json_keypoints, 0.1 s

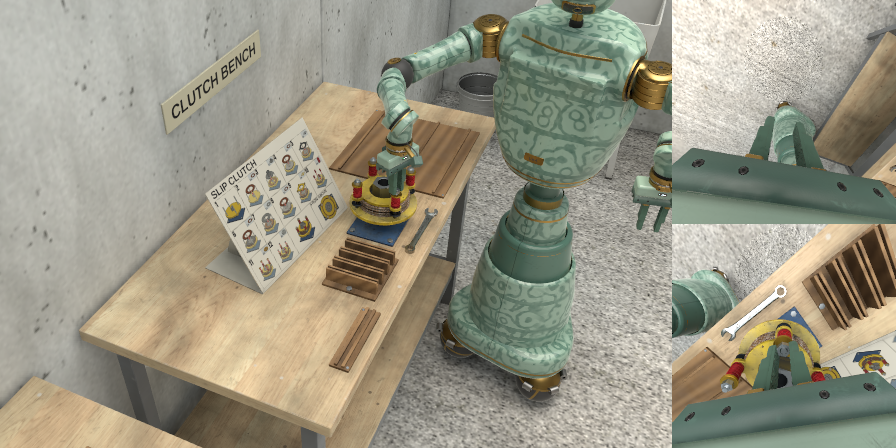R 559 -200 163, 0 0 -100, 99 -17 0, 16. L 370 390 215, 0 0 -100, 42 -91 0, 27. Base. Camera 1834 631 1273, -60 -49 -63, -63 78 -1
{"right": {"points": [559.3, -200.9, 283.3, 541.6, -197.4, 163.3, 577.0, -203.5, 163.3]}, "left": {"points": [370.8, 390.9, 335.5, 380.5, 368.9, 215.5, 360.3, 411.8, 215.4]}, "base": [0.0, 0.0, 0.000]}

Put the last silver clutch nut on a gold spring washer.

{"right": {"points": [560.0, -199.4, 281.8, 551.2, -193.5, 161.9, 567.2, -205.6, 161.8]}, "left": {"points": [370.9, 390.9, 335.7, 380.5, 368.9, 215.7, 360.4, 411.8, 215.6]}, "base": [0.0, -0.1, 0.000]}
